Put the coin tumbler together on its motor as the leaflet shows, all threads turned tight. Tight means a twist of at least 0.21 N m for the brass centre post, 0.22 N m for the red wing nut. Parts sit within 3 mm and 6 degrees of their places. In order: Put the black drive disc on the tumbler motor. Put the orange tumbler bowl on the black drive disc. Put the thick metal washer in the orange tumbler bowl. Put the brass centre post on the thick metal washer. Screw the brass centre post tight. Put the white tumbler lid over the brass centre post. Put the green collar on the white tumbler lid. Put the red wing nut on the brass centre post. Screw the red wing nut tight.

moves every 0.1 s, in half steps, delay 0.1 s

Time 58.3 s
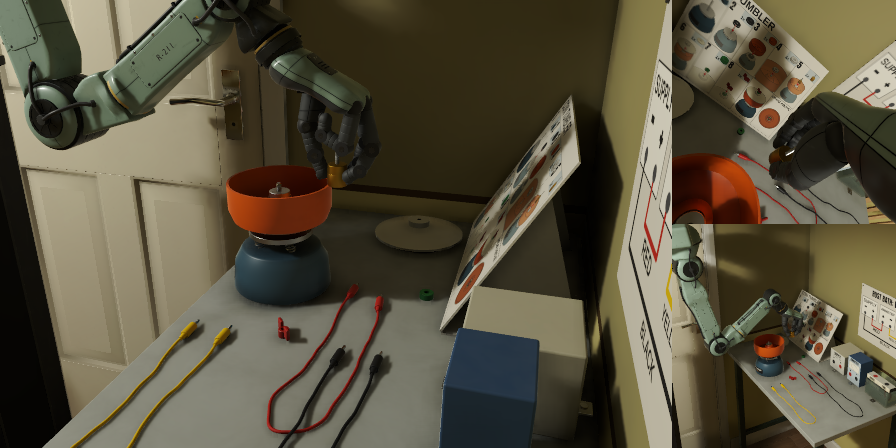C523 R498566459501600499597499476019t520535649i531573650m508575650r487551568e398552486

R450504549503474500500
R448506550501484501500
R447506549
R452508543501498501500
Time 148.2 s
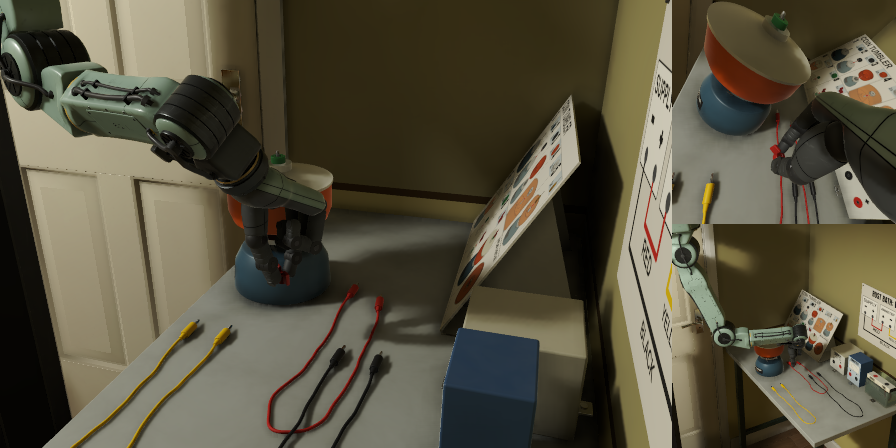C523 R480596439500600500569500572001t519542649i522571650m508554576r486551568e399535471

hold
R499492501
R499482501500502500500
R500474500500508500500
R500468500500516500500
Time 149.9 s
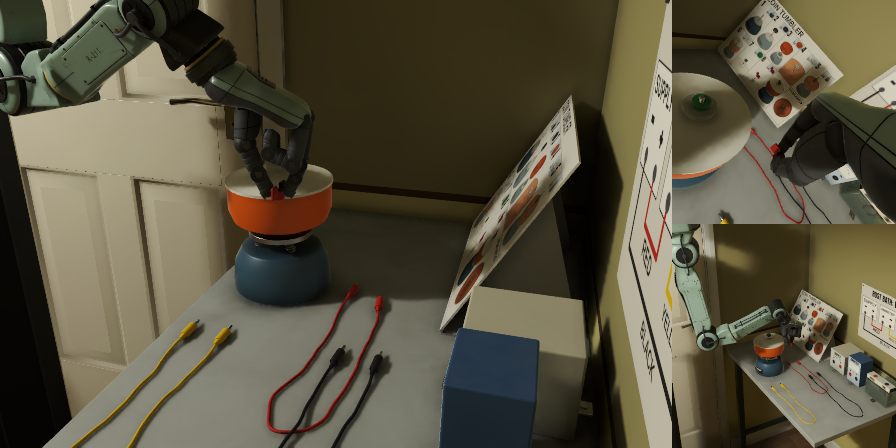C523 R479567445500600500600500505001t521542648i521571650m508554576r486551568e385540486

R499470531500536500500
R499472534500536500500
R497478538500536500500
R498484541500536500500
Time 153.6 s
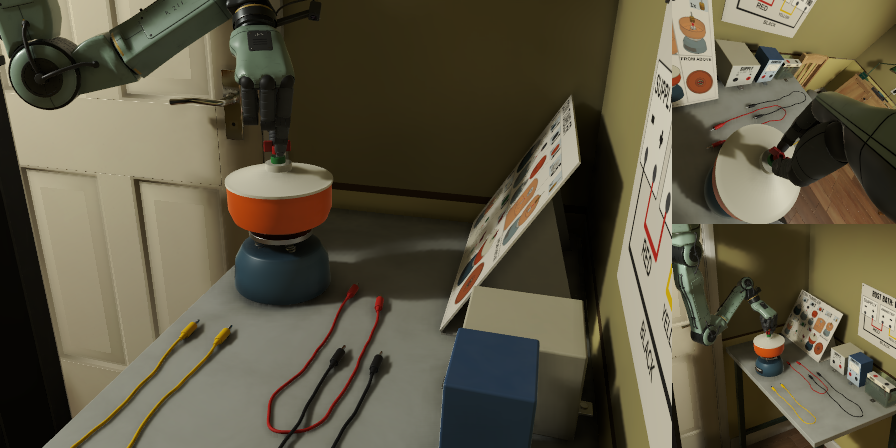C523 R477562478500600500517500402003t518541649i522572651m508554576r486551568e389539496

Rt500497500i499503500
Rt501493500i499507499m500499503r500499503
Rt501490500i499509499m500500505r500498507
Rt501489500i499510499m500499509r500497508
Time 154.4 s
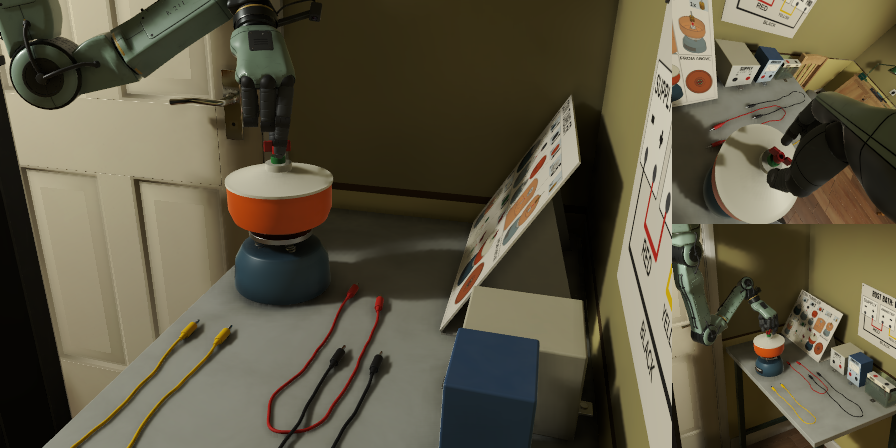C523 R477562478500600500517500402027t519524649i520588650m508553586r486548578e389539496

Rm500499503r500500501
hold
hold
R513498506500484500500m500500501
R528496514500468500500
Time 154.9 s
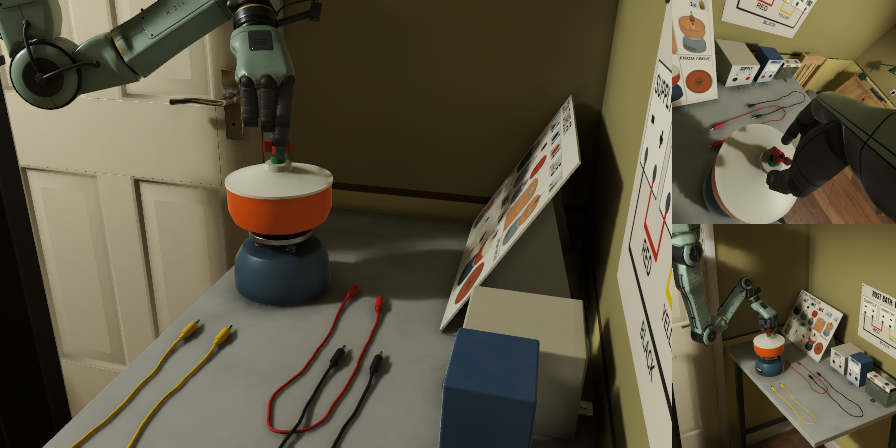C523 R477562478500600500517500402028t519523649i520589650m508552589r486548579e389539496

R525496526500464500500
R513498536501464499500
R498500541501464499500
R485500543501464499500
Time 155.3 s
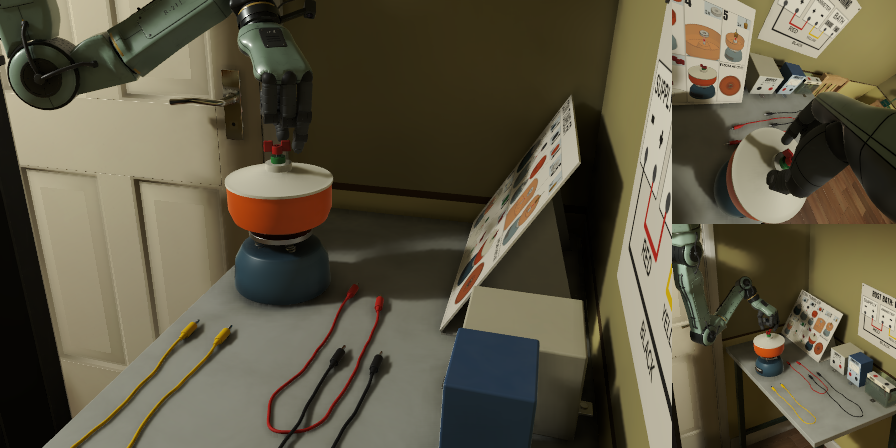C523 R481561483499600500542500409028t519523649i520589650m508552589r486548579e387540496

R469500537501464499500
R464500524500464500500
R478502491500464500500
R498502460501464499500
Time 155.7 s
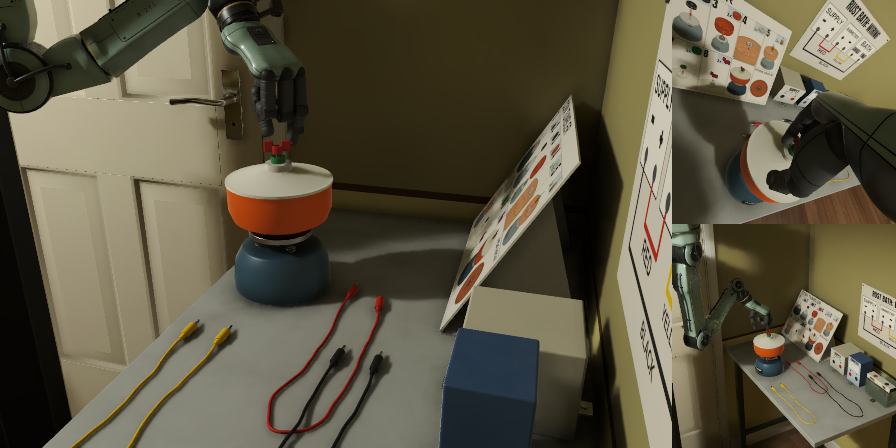C523 R476561491500600500565500424028t519523649i520589650m508552589r486548579e377540494

R502500450501464499500
R494500454500464500500
R485500457500466500500
R480500460500466500500i499502500
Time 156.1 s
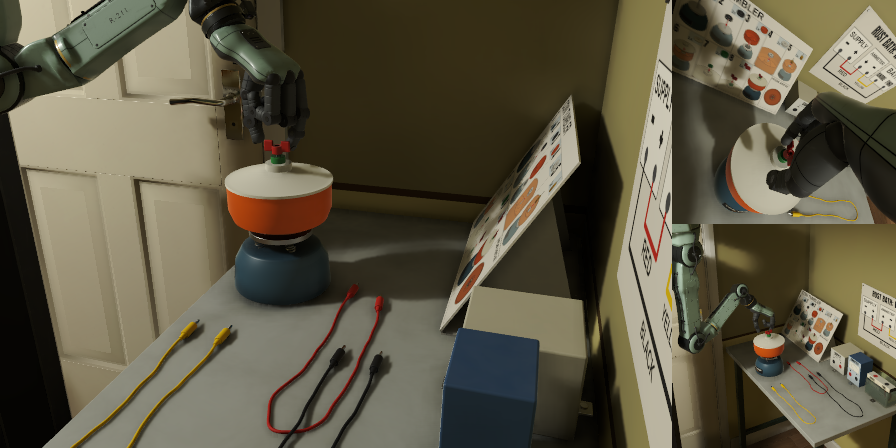C523 R475562482500600500584500446027t519523649i520587650m508552589r486548579e369540494

R473500467500466500500
R469500474499466499500
R467502483499464499500
R467502492500464500500i499498500
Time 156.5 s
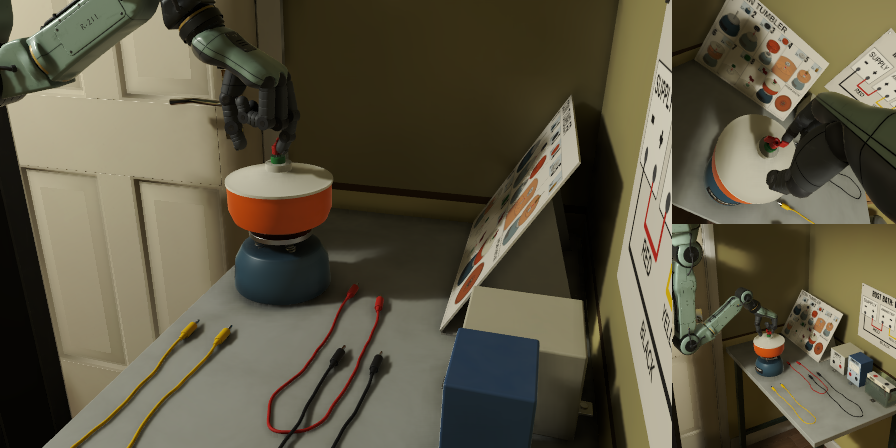C523 R470561475500600500596500471029t519523649i520591650m508552590r486548579e363540496

R472500504500466500500i499497500
R478500512500466500500i500495500
R488502516501464501500
R497502519501464501500i501493499
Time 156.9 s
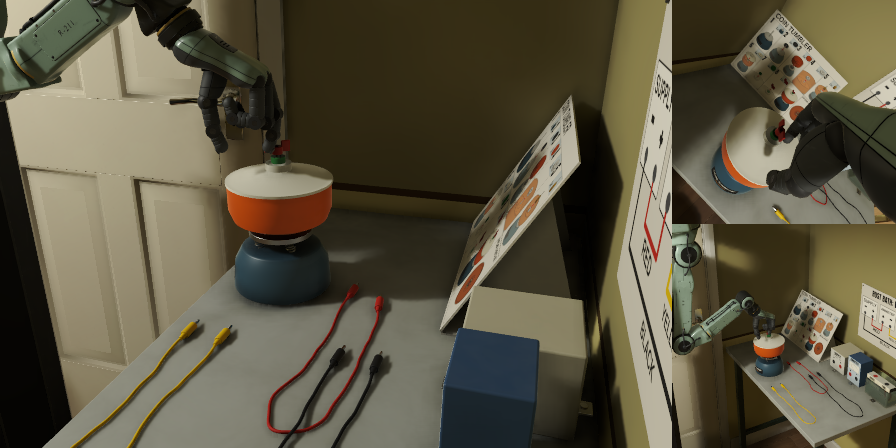C523 R464561475501600500600499498030t519523649i519593650m508552590r486548579e360539499

R509500519500464503500
R519500518499464501500
R529502510500464500500
R534502498501464501500i500502501
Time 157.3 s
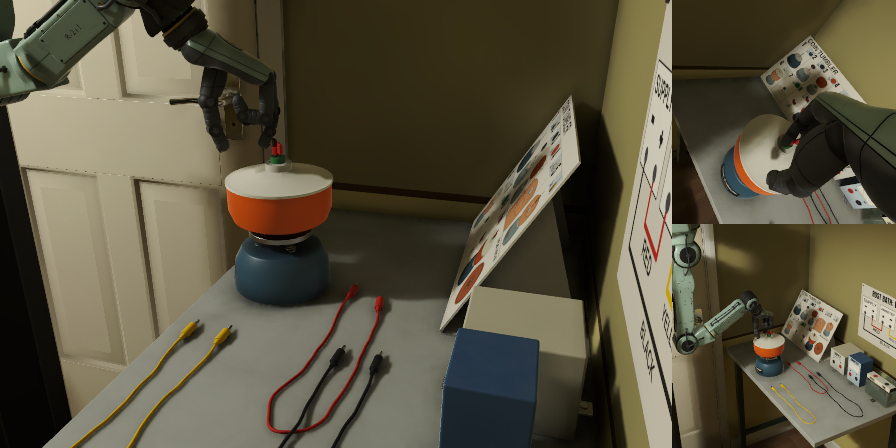C523 R465561479501600499597500525026t519523649i520584649m508552589r486548579e365540498

R536502487501464501500i499504501
R534500480501464501500i499505501
R531500472500464500500i499505501
R525500463500466500500i499505500
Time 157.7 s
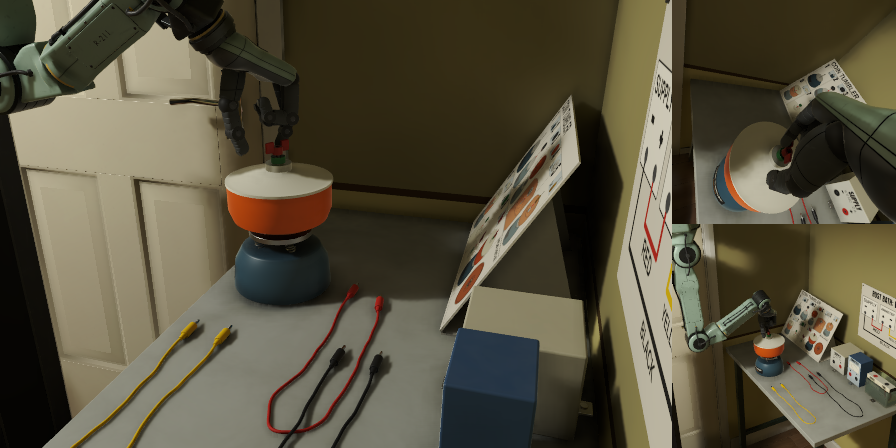C523 R472562478500600500586500552026t519523649i520585650m508552590r486548579e379540492

R515500463500476500500i499504500
R503498464500488500500i499502500
R490498469
R479500475i499498500
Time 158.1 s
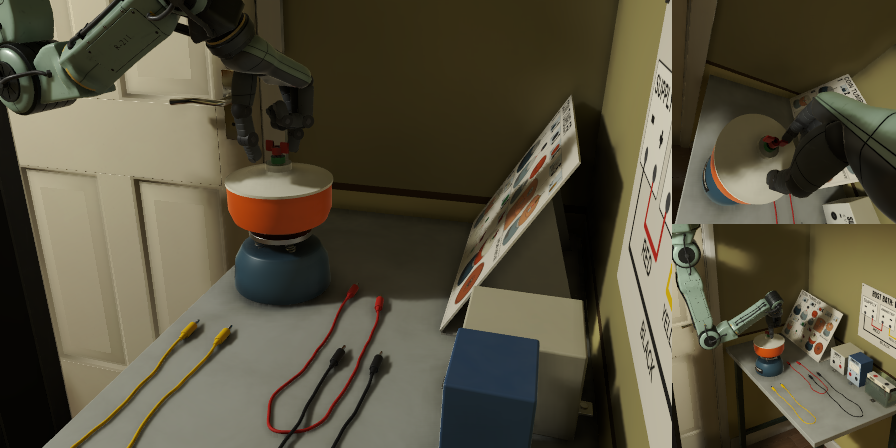C523 R476562470501600500574499567030t519524649i519592650m508552590r486548579e388539486

R472500486i500496499
R470500494i500495499
R470502503i501494499
R472500513i501494500
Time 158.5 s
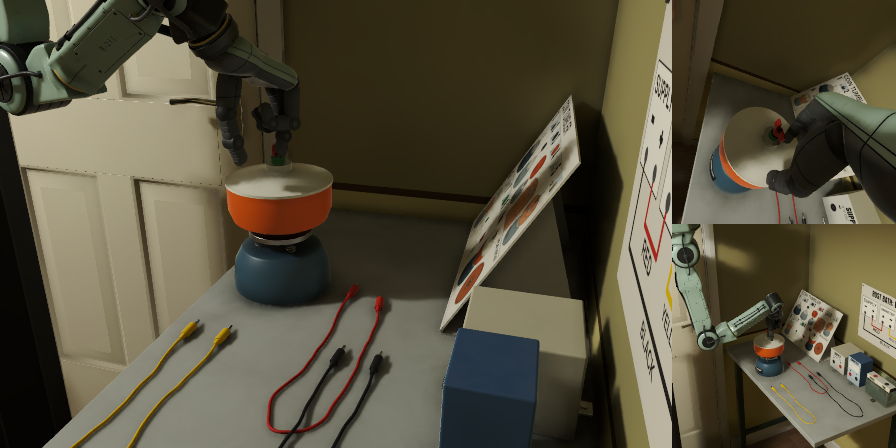C523 R470562467501600500574499567030t519523649i519593650m508552590r486548579e386540486

R478500524i501494500
R484500529i501495500
R496502531
R507502531
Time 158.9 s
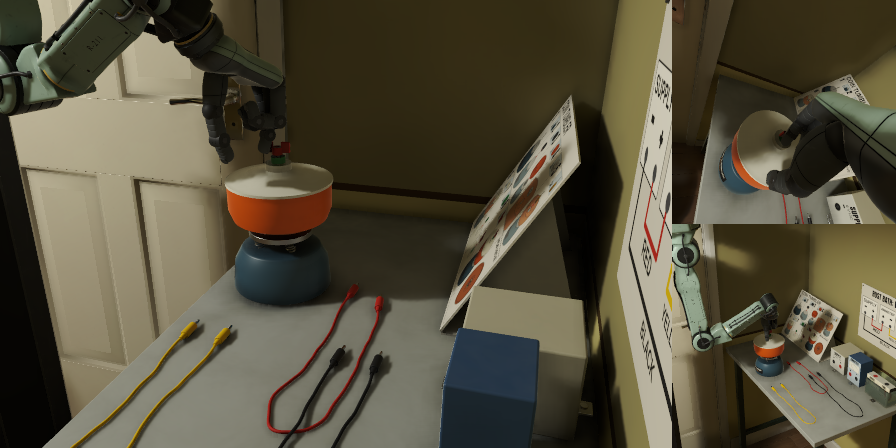C523 R466562471501600500575499566026t519523649i520586650m508552589r486548579e381540489

R518500527i500502500
R525500520i500503500
R529500510i499505500
R531500501i499506501
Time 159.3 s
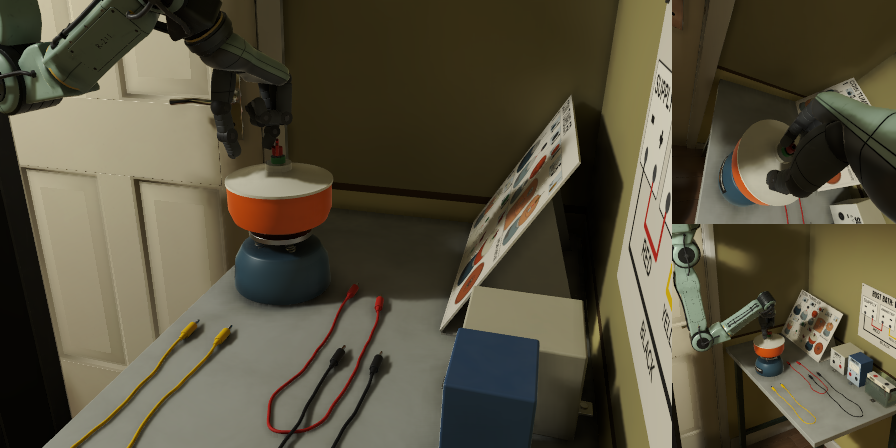C523 R469562476500600500574500567025t519523649i520583649m508552590r486548579e381540490

R529502492i499507501
R526500483500500500500i499506501
R515500487
Ri499503500
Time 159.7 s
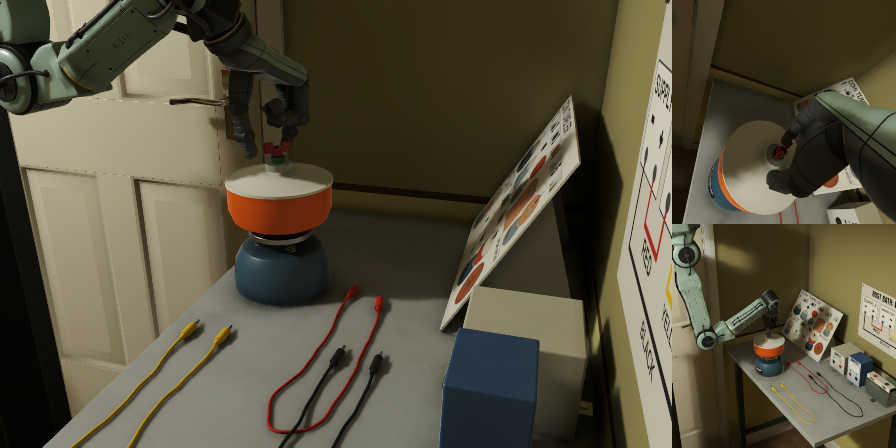C523 R475562475500600500574500567028t519524649i520589650m508552590r486548579e386540487

Ri499501500
Ri499499500
R500500497
R505500486i499497499
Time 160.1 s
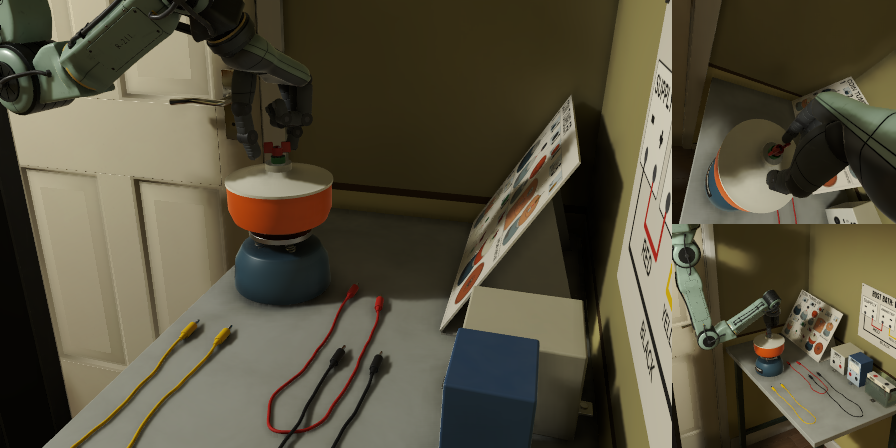C523 R475562475500600500574500567030t519523649i519592650m508552590r486548579e387540487

R505500474
R499500469i500496499
R489500471
R479500478i500496500
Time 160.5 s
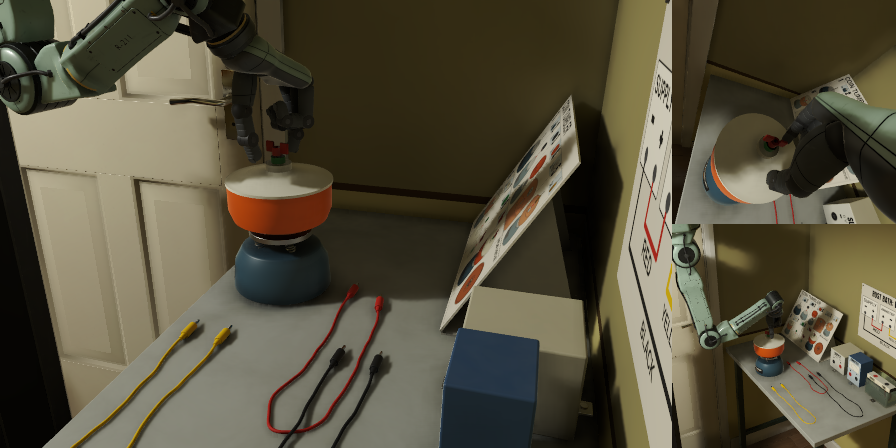C523 R476562470500600500574500567029t519523649i519591650m508552590r486548579e388539485

R474500484
R470500494i500495500
R469500504
R474500514
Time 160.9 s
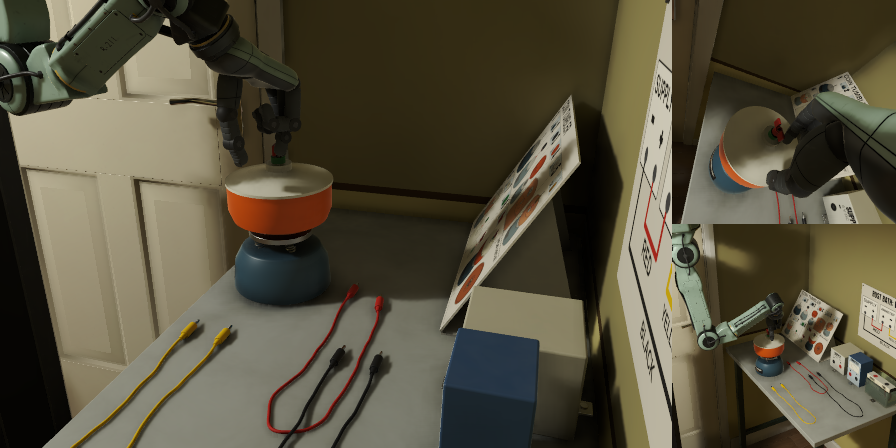C523 R471562467500600500574500567029t519523649i519591650m508552590r486548579e386540486

R478500521i501495499
R486502528
R494502533i500498500
R506502532
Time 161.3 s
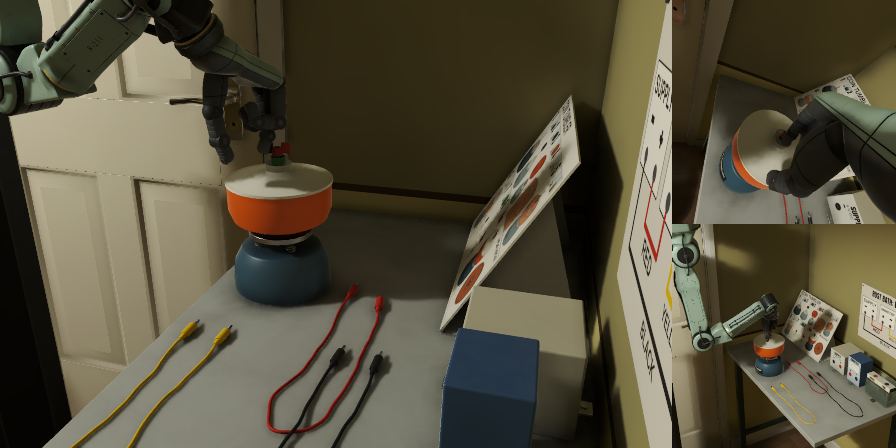C523 R466562470501600500575500567026t519523649i520585649m508552589r486548579e381540489

R515500528i500502501
R523500519i500504501
R530500511i500505501
R531500501i499506500
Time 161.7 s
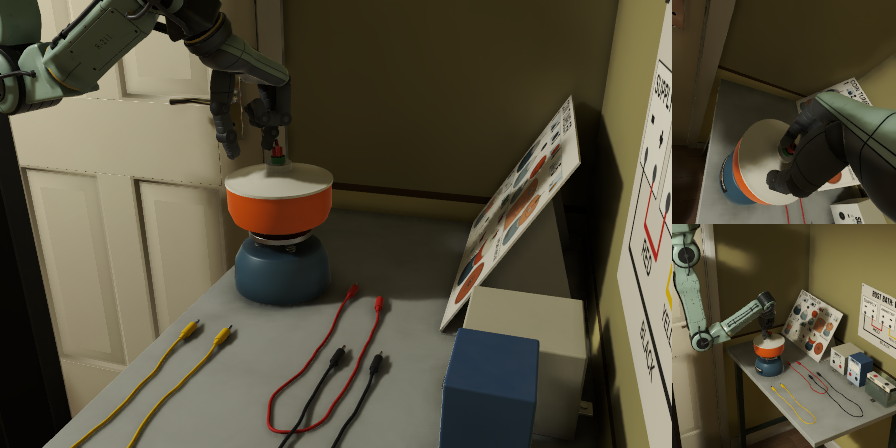C523 R468562476500600500574500567025t519523649i520583650m508552589r486548579e381540490

R529502492i499506500
R525500482i498506500
R520500475i498506500
R510500471
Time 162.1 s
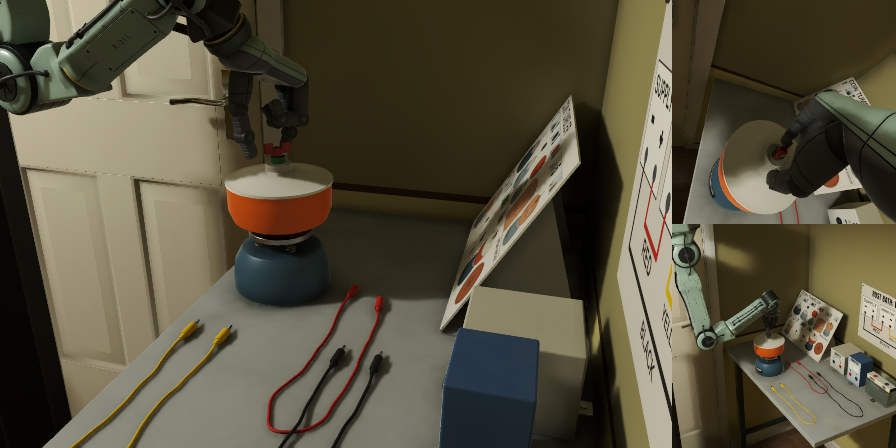C523 R474562475500600500574500567028t519524649i520589650m508552590r486548579e386540487

R500500467i499501500
R489500471i500498500
R481500477i500496500
R472500486i500494500
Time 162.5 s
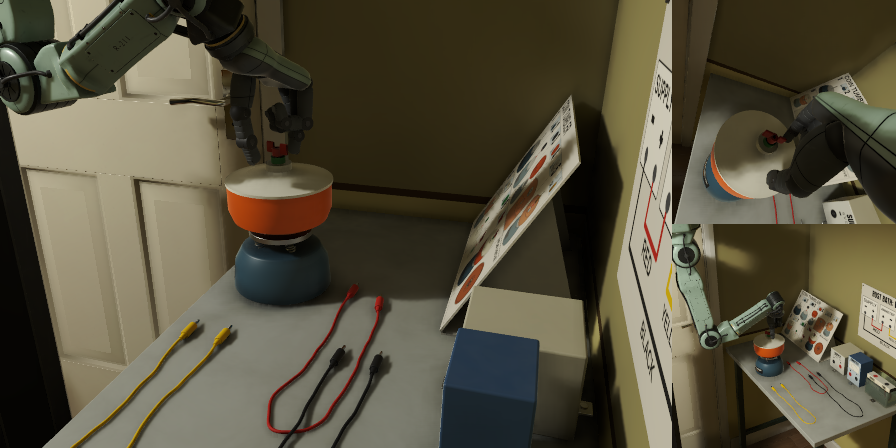C523 R475562469500600500574500567031t519523649i518595650m508552590r486548579e388539485

R470500494i501493500
R470500503i501493500
R472500513i501492499
R477502522
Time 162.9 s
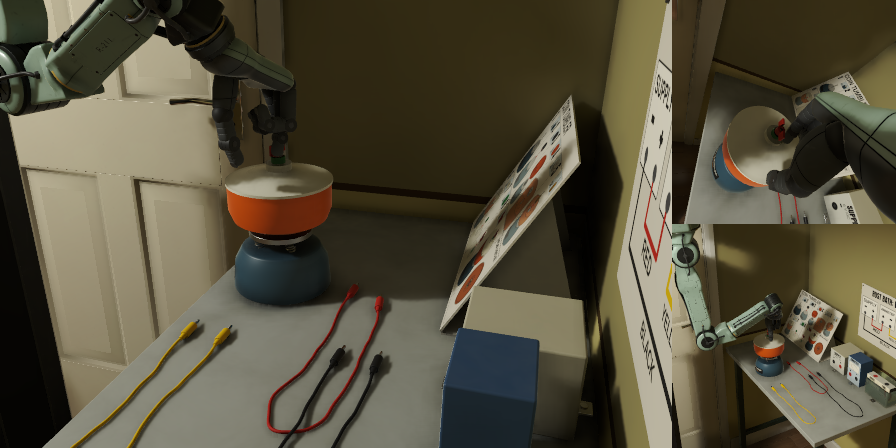C523 R469562467501600500574500567030t519523649i519592650m508552590r486548579e385540487

R483500528i501494499
R494500530500492500500
R508502529500486500500
R522502523501480501500i500502501
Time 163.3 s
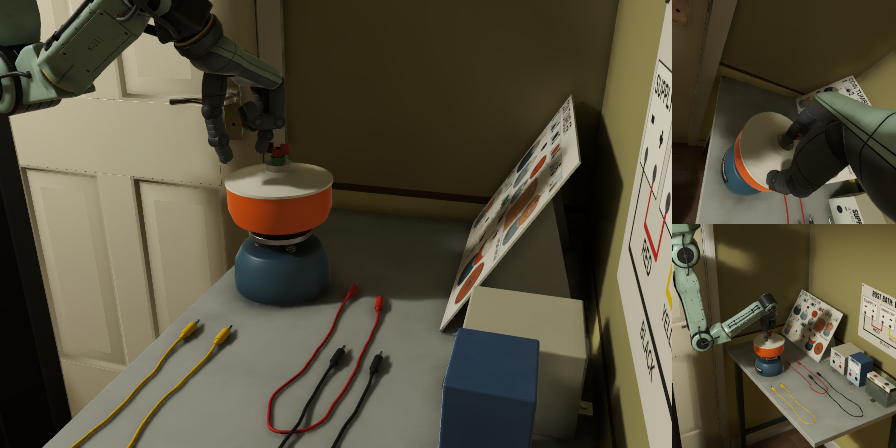C523 R466562472501600500573500568026t519523649i520584649m508552589r486548579e381540490

R529502516501476501500i500504501
R534500507500474500500i499505501
R535500500500474500500i499506501
R531500493500474500500i499506501
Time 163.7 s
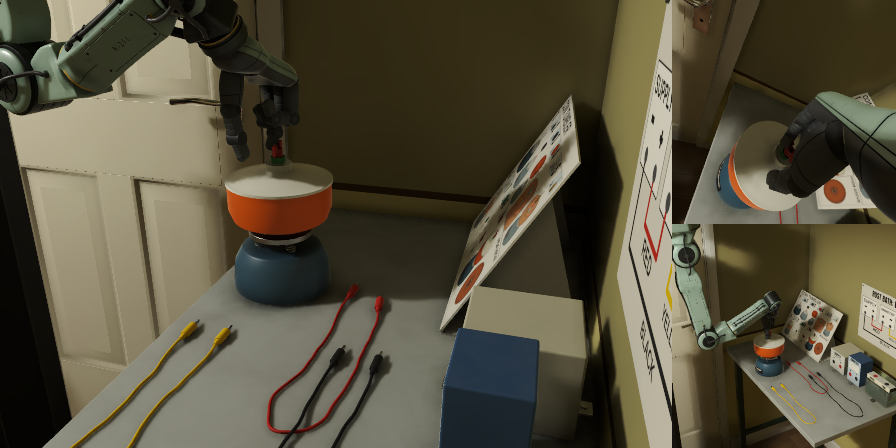C523 R471562476500600500560500580025t519524649i520584650m508552590r486548579e388539486

R525498493500476500500i499506501
R517498505500486500500i499505500
R511500518
R505500515i499500499
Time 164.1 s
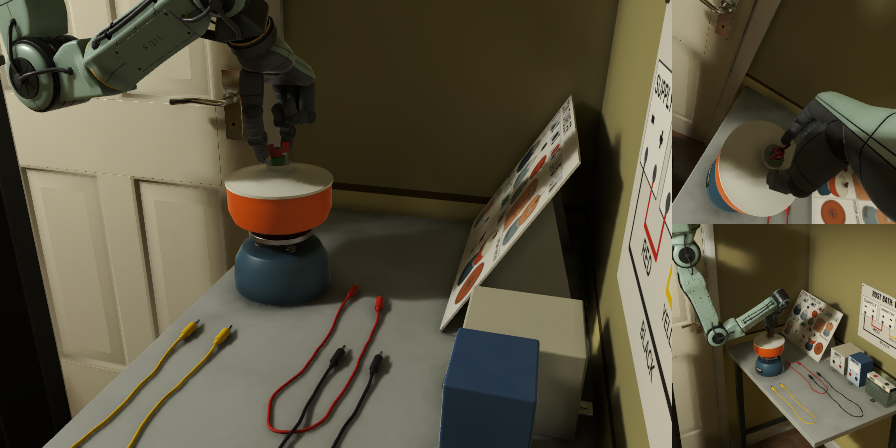C523 R476562476500600500546500589028t519524649i520590651m508552590r486548579e396537482

Ri500498500
R500500500i500498500
hold
hold
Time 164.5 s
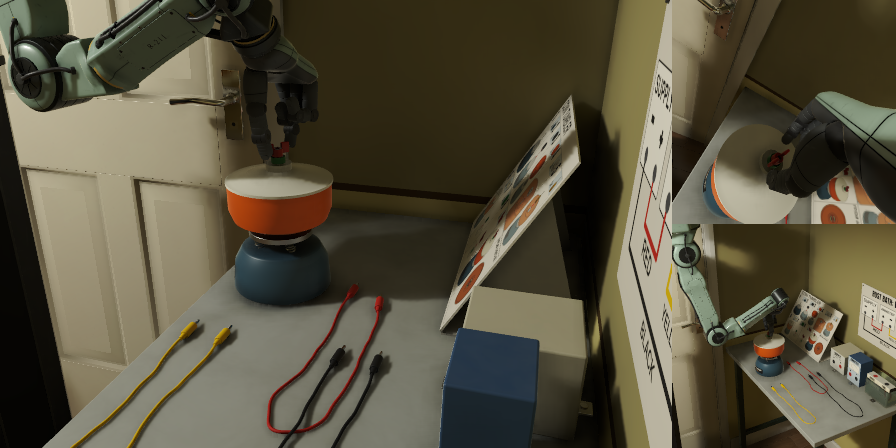C523 R477562478500600500546500589028t519523649i519590650m508552590r486548579e396537483

hold
R499500501500498500500t500503500i500495500
Rt501507500i501492500
Rt501510500i501489500
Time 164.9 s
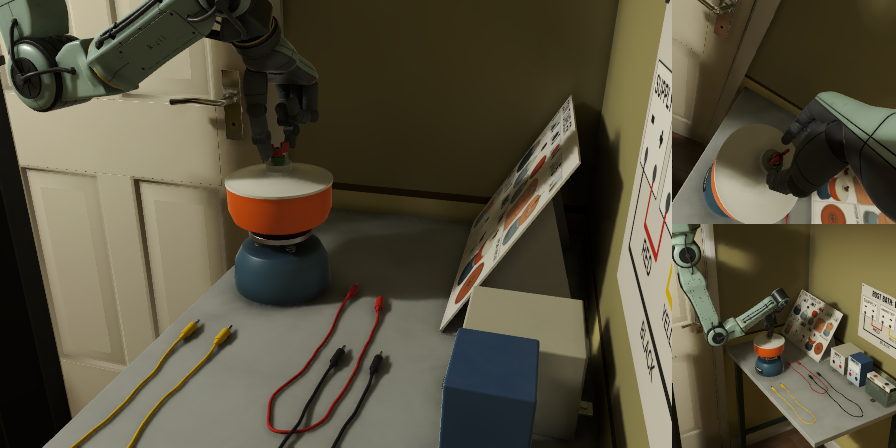C523 R477563478500600500546500589028t519524649i519589650m508552590r486548579e396538483

Rt500511500i501489500
Rt500510500i500494500
R500498500500504500500t500497500i500494500
R500498500500526500500t501506498i501491498m500500499r500500499
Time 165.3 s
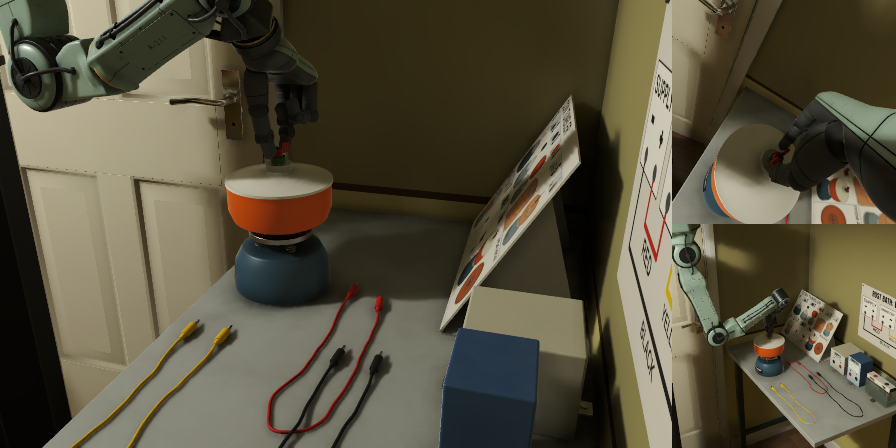C523 R477563478500600500545500589011t519534649i521577651m508552590r486548579e396537483

R500500500500550500500t502516495i503481494m500500496r500500497
R500500500499560499500t503525493i504475491r500500496
R497500500499564499500t503518495i503483494m500500496
R497498500500564497500t504517495i503484494m500500496r500500497
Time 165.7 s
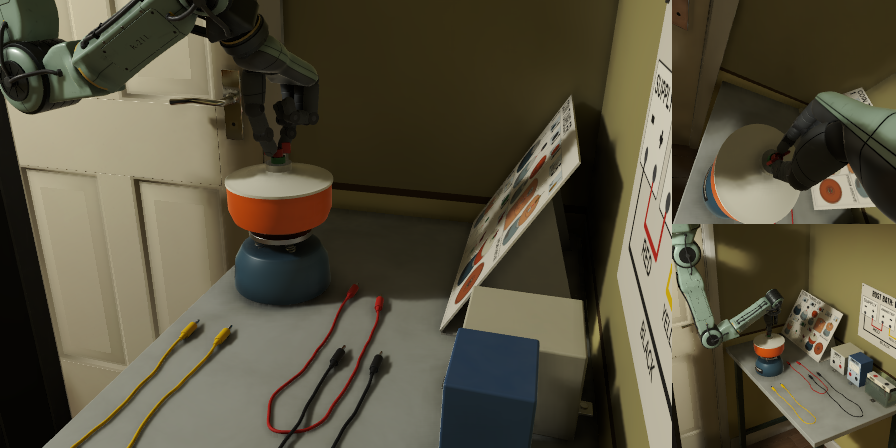C523 R477563478500600500571500571001t518540647i522569649m508552586r486548577e388539487

R500500500501562499500t504517495i503483494m500500496r500500497
R499500501500562500500t504516495i502484494m500500496r500500497
R499500501499562499500t505514496i502488496m500500496r500501497
R499500501499562499500t505509497i501491497m500500496r500501497
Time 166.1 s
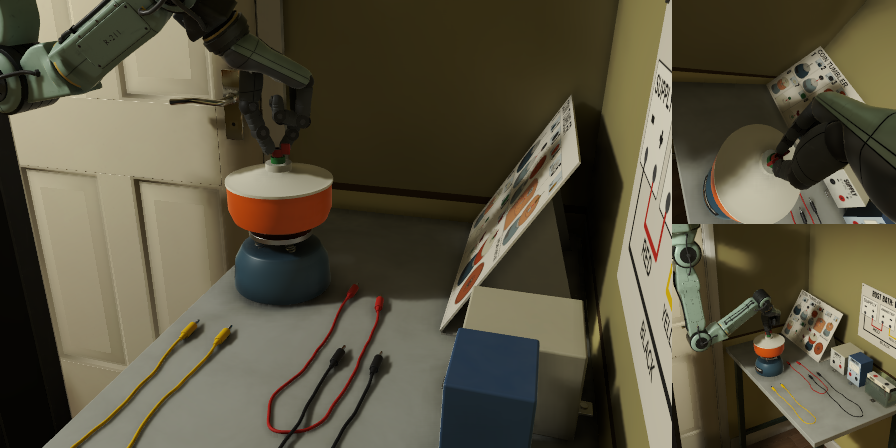C523 R477562478500600501595500530000t517541647i522568649m508552582r486548573e377540493

R499500501499564499500t506506499i501495499r500501497
R499500501500564500500t506502500i499498500m500501497r500501497
R499500501500564500500m500501499r500502498
R500502503500564500500t504502500m500501501r500501500
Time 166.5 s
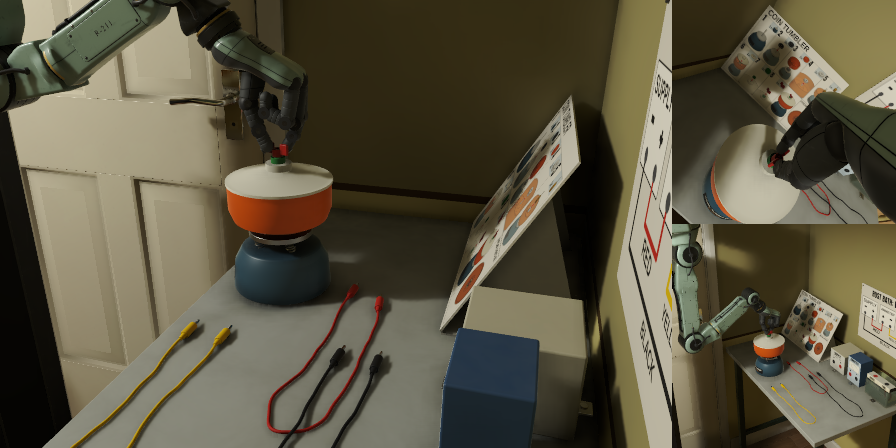C523 R477562477500600501598500483002t516540648i522569650m508553578r486549569e370540495

R500502503500562500500i500498499m500500503r500500503
R500502500499562501500t505502501i500499500m500499504r500499504
R500502500499564501500t506501501i499502500m500499505r500499504
R499500501499564501500i499503500m500499505r500499504
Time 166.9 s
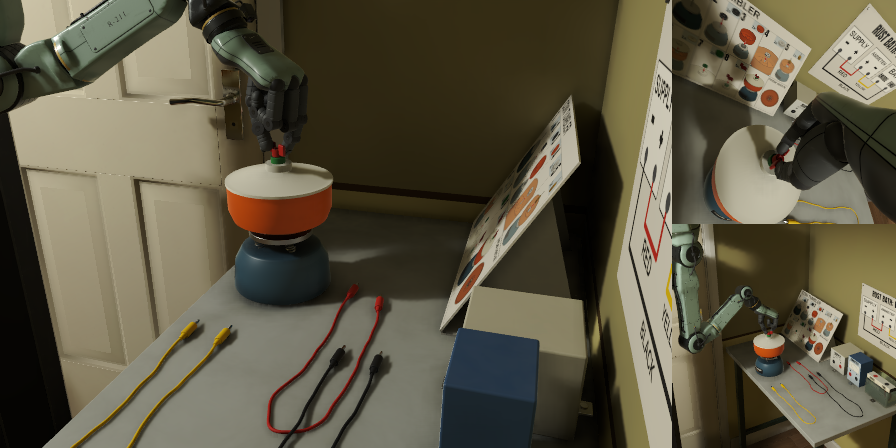C523 R477562477501600501580500440003t513539648i522569650m508553580r486550571e372540494

R499502501499564501500m500500504r500499504
R499502499499564501500m500500503
R499500499501560501500m500500502r500500502
R499500499501538501500m500500502r500500502
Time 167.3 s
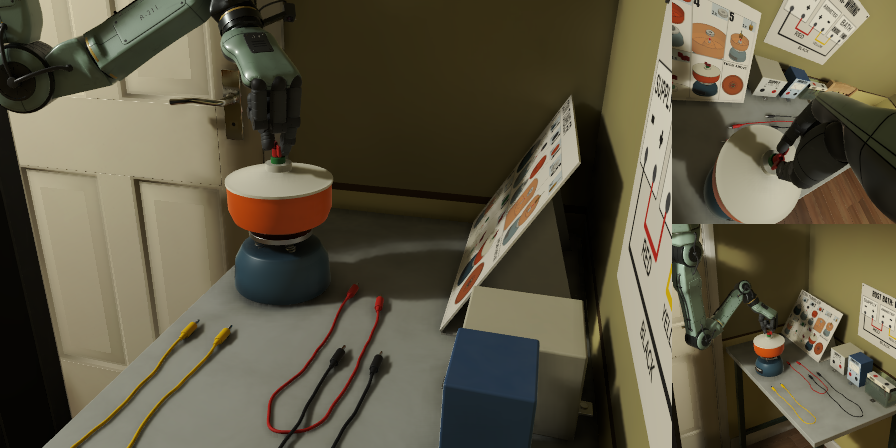C523 R477562478501600500543499410003t510540648i522571649m508552585r487549576e382540495

Rt510500501
R497500500m500500502
R497500500499502501500
hold
